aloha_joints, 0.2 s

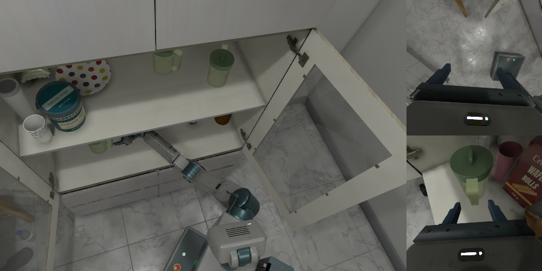R joints 43 17 58 38 -62 -35, 845 -358 742, 67 28 -68, 38 -92 0, 65. L joints 3 122 87 122 -94 -3, 439 619 1153, 0 0 -100, 0 -100 0, 110. Torso joints 605. Camera 223 190 2278, 11 -47 -88, -88 -45 13
[0.049, 2.134, 1.520, 2.132, -1.646, -0.044, 1.00, 0.748, 0.292, 1.013, 0.669, -1.082, -0.617, 0.59, 0.605]

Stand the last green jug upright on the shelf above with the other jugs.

[0.049, 2.134, 1.520, 2.133, -1.646, -0.044, 1.00, 0.837, 0.244, 0.785, 0.664, -0.951, -0.712, 0.59, 0.605]
